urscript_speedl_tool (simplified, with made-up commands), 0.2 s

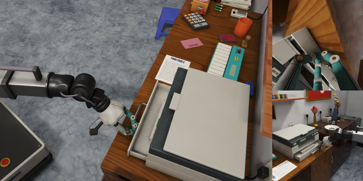R 23 729 377, 66 71 -24, -4 35 94, 0, tips 0 -5 145, 5 3 147, -5 4 147. Camera 1410, 4 79 61, 100 -5 0

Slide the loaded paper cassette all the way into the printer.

speedl(in_tool([-0.084, -0.047, 0.096, 0.00, 0.00, 0.00]), a=5)
rq_move(163)
set_thumb([0.000, 0.000, 0.000])
set_index([0.000, 0.000, 0.000])
set_middle([0.000, 0.000, 0.000])
